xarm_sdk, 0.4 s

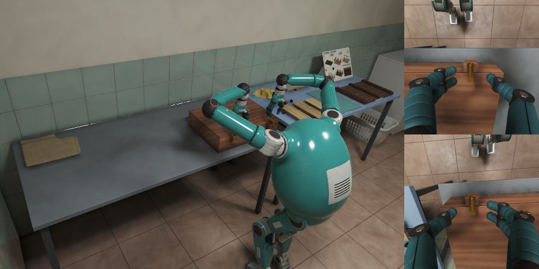R 424 -164 200, 1 0 -100, 0 100 0, 54, tips 0 -36 146, 12 35 146, -12 35 146. L 422 139 196, 0 1 -100, 4 100 1, 54, tips 0 36 146, 12 -35 147, -12 -35 146. Base. Camera -735 1221 1153, 68 -49 -55, -54 -84 8
right.set_servo_cartesian([424.1, -164.4, 200.1, -179.8, 0.7, 179.8])
right.set_gripper_position(364)
right.move_thumb(0.0, -35.9, 145.7)
right.move_index(11.5, 35.1, 146.4)
right.move_middle(-11.5, 35.1, 146.5)
left.set_servo_cartesian([421.7, 139.3, 196.1, 179.6, -0.3, 177.5])
left.set_gripper_position(365)
left.move_thumb(0.0, 36.3, 145.5)
left.move_index(11.5, -35.2, 146.6)
left.move_middle(-11.5, -34.7, 146.2)
base.move(0.0, 0.0, 0.0)

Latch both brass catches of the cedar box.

right.set_servo_cartesian([402.1, -170.6, 251.3, -179.7, 0.6, 179.8])
right.set_gripper_position(369)
right.move_thumb(0.0, -36.4, 145.7)
right.move_index(11.5, 35.6, 146.3)
right.move_middle(-11.5, 35.6, 146.4)
left.set_servo_cartesian([397.7, 147.6, 245.1, 179.4, -0.6, 171.4])
left.set_gripper_position(369)
left.move_thumb(0.0, 36.6, 145.9)
left.move_index(11.5, -35.8, 146.5)
left.move_middle(-11.5, -35.2, 146.2)
base.move(0.1, 0.0, 0.0)
